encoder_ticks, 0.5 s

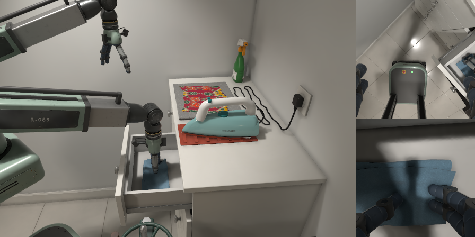R joints 22 73 102 0 -73 -66, 514 -355 826, 0 0 -100, 71 70 0, 34, tips 0 -26 145, 12 25 147, -12 25 146. L joints -24 106 202 0 -106 114, 596 -71 1154, 0 0 -100, 0 -100 0, 126, tips 0 75 145, 12 -74 147, -12 -74 147. Torso joints 715. Camera -22 -924 1546, 64 54 -54, 64 -77 0
2293,2877,102,2045,1219,1295,34,0,-26,145,12,25,147,-12,25,146,1777,3256,202,2048,839,3343,126,0,75,145,12,-74,147,-12,-74,147,715

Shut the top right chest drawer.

2291,2958,84,2045,1137,1297,35,0,-26,145,12,25,147,-12,26,147,1777,3256,202,2048,839,3343,126,0,75,145,12,-74,147,-12,-74,147,715
